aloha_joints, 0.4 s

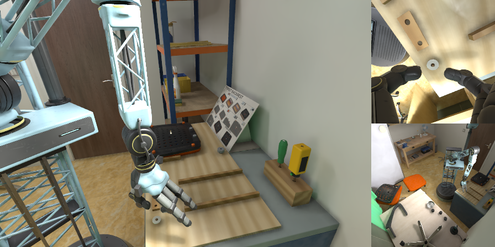R joints -39 45 -4 136 -30 -4 46, 414 250 64, 5 2 -100, 93 36 5, 40, tips 0 -33 158, 30 125 157, 0 30 160, -30 124 157. Torso joints 688. Base. Camera 798 -8 588, -60 68 -43, 77 64 -5
[-0.686, 0.784, -0.067, 2.372, -0.530, -0.075, 0.805, 0.26, 0.000, -0.033, 0.158, 0.030, 0.125, 0.157, 0.000, 0.030, 0.160, -0.030, 0.124, 0.157, 0.688, 0.000, 0.000, 0.000]

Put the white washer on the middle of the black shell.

[-0.692, 0.803, -0.097, 2.368, -0.625, -0.096, 0.887, 0.26, 0.000, -0.033, 0.158, 0.030, 0.125, 0.157, 0.000, 0.030, 0.160, -0.030, 0.125, 0.157, 0.688, 0.000, 0.000, 0.000]
